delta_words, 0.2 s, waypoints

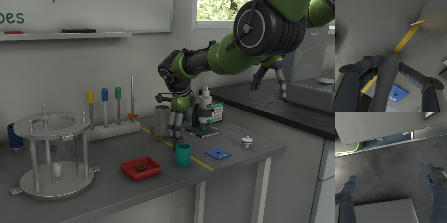R 388 291 1201, 0 100 0, -49 0 87, 126, tips 0 -75 146, 12 74 147, -12 74 147. L 48 389 964, -3 100 -6, 41 6 91, 23, tips 0 19 143, 12 -22 146, -12 -22 146. Base. Camera 436, 1 31 95, 100 -3 0

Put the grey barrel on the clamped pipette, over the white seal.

R right 0 L right 0 close 15t500463477i500535483m500535483 B500500500
